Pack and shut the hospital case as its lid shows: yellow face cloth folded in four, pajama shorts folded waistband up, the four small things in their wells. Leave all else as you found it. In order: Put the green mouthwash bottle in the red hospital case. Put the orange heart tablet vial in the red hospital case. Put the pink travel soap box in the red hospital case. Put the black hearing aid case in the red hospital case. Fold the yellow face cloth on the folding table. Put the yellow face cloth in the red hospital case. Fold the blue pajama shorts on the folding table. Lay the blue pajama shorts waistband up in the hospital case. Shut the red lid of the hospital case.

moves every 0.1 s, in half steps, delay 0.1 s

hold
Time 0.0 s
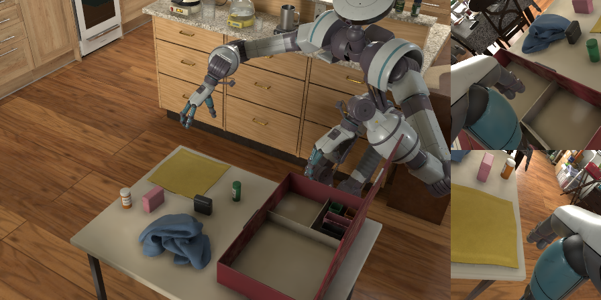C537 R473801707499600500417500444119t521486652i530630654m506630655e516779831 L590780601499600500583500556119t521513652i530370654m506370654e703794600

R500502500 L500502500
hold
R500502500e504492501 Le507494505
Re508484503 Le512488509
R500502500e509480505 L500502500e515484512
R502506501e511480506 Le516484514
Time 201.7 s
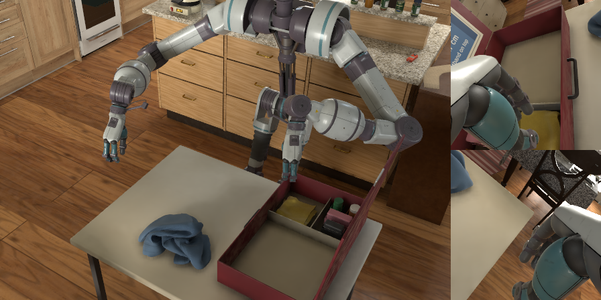C537 R393801641500600500464500407032t522532654i530584654m506585654e415761779 L556789603501600506510494599024t521465653i530420655m506419655e668769635

L460472500491528501500
L468476499493524502500
L477486500497516503500
L489492500499508502500
hold
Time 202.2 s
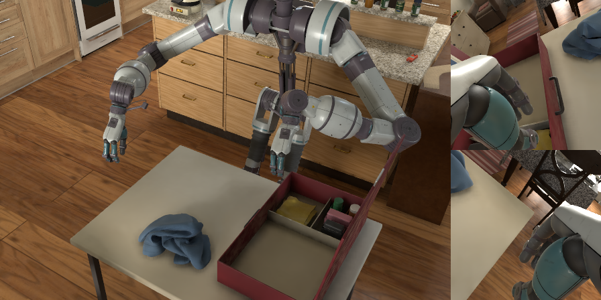C537 R393801641500600500464500407032t522532654i530584654m506585654e415761779 L548784603500600501528499596024t521465653i530420655m506419655e665767631

hold
hold
B504497500
B513489499
B524481499
B532474498
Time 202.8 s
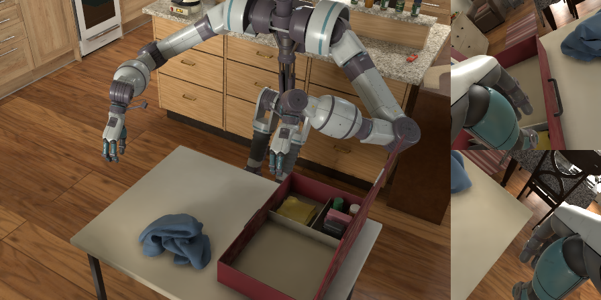C537 R391800641499600500464500407032t522532654i530584654m506585654e410761777 L546783602499600500528500596024t521465653i530420655m506419655e660767629

B535473498
B530476498
B520484499
hold
hold
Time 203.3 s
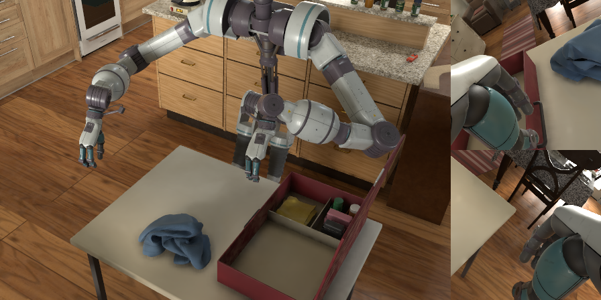C537 R370802634501600500464501407032t522532654i530584654m506585654e394761772 L525784595501600501528499596024t521465653i530420655m506419655e644767623

hold
hold
hold
hold
hold
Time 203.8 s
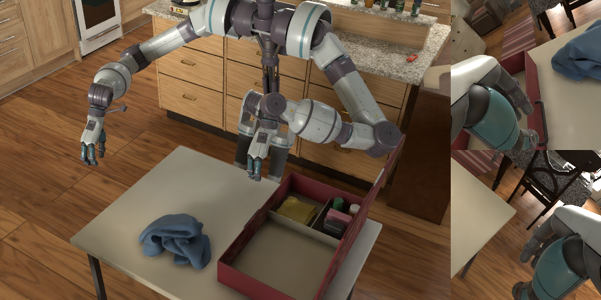C537 R373801635500600500464500407032t522532654i530584654m506585654e395761772 L527784595500600501528499596024t521465653i530420655m506419655e645767624

hold
hold
hold
R510498484500496500500t500499500i500501501
R520496469500492500500m500501500
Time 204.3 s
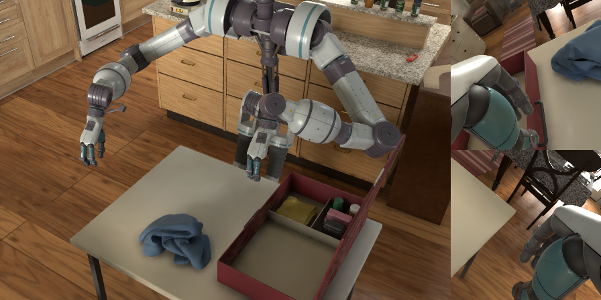C537 R373801635500600500464500407032t522532654i530584654m506585654e395761771 L528784595500600501528499596024t521465653i530420655m506419655e645767623

R536490447500488500500i500501500
R546488436500486500500
R554486428500484500500
R552486425500484500500
R552486427500484500500
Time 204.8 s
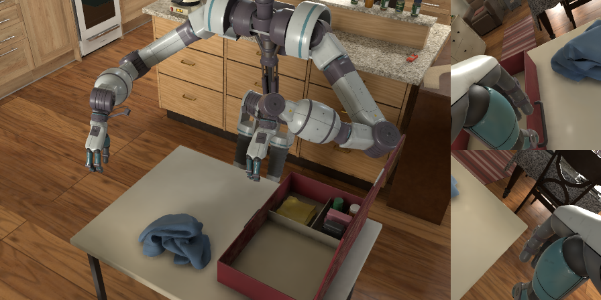C537 R383798620500600500475500403034t522531654i530585655m505586655e397765755 L527784595500600501528499596024t521465653i530420655m506419655e645767623

R552486427500484500500
R552486427500484500500
R552486427500482500500
R554488428498482499500
R551486429498484499500
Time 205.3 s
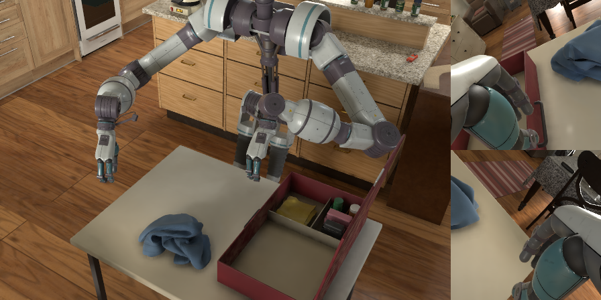C537 R397795602500600501490501401034t522531654i530585655m505586655e400767736 L527784595500600501528499596024t521465653i530420655m506419655e645767623

R551488429500484500500
R552486427500484500500
R552494427498484499500
R552500427498482499500
R549512428499480502500
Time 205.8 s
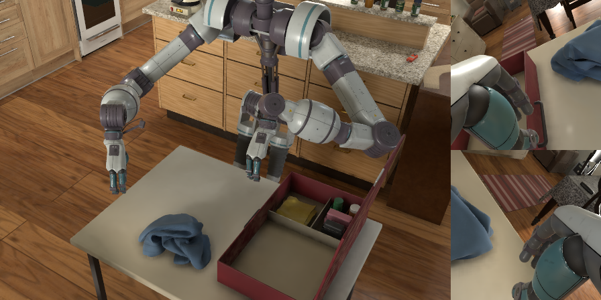C537 R410792583501600500504500400034t522531654i530585655m505586655e406766716 L527784595500600501528499596024t521465653i530420655m506419655e645767623

R547522428499480502500
R547532430498480499500
R546536431498480499500
R543534433498480499500
R544534431498478499500
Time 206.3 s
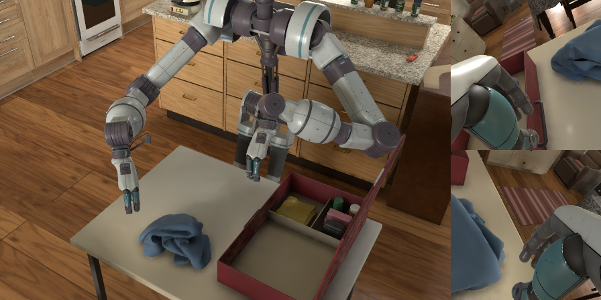C537 R422799565500600501522501403034t522531654i530585655m505586655e416764698 L527784595500600501528499596024t521465653i530420655m506419655e645767623

R546536431499478502500
R543534433499480502500
R537528445497484501500
R527522461498488499500
R513512481
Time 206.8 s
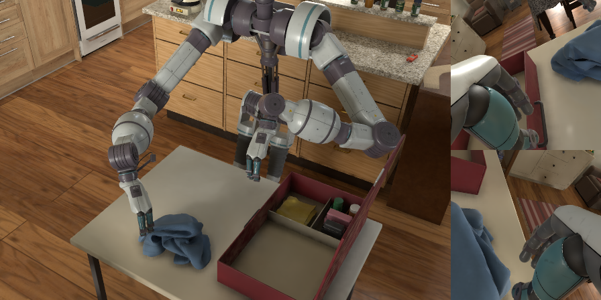C537 R432808549500600500539500408034t522531654i530585655m505586655e427761682 L527784595500600501528499596024t521465653i530420655m506419655e645767623

hold
hold
hold
hold
hold
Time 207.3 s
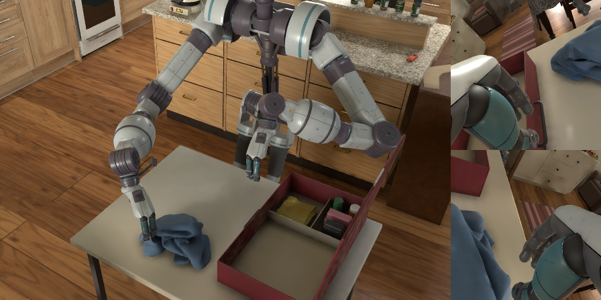C537 R433808547500600500540500408034t522531654i530585655m505586655e428760682 L527784595500600501528499596024t521465653i530420655m506419655e645767623

R501512496500496500500t500503500i500497500m500497500
R500524494500492500500t500506499m500498500
R502538490500486500500t500502500i500499500
R500546487499482502500t500502500i500499500m500499500
R502554488499480502500t500499500
